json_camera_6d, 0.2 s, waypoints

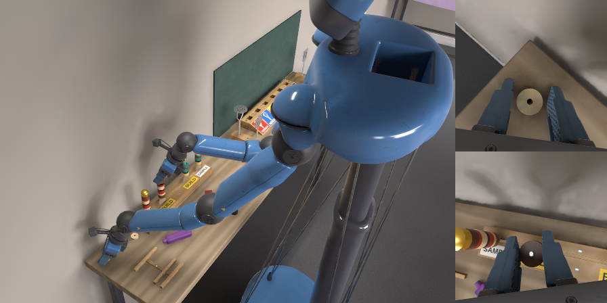R -267 103 1617, -54 61 58, 20 -57 79, 28. L -453 382 1517, -52 65 55, 1 -64 77, 41. Base. Camera 1296, 3 -77 -64
{"right": {"position": [-0.267, 0.103, 1.617], "rotation": [-0.817, -0.546, -0.185, 0.202, -0.572, 0.795], "gripper": 0.028}, "left": {"position": [-0.453, 0.382, 1.517], "rotation": [-0.852, -0.408, -0.328, 0.012, -0.641, 0.767], "gripper": 0.041}, "base": [0.000, 0.000, 0.000]}

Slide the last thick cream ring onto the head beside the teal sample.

{"right": {"position": [-0.267, 0.103, 1.617], "rotation": [-0.818, -0.545, -0.185, 0.202, -0.573, 0.795], "gripper": 0.001}, "left": {"position": [-0.453, 0.382, 1.517], "rotation": [-0.852, -0.408, -0.328, 0.011, -0.641, 0.768], "gripper": 0.001}, "base": [0.000, 0.000, 0.000]}
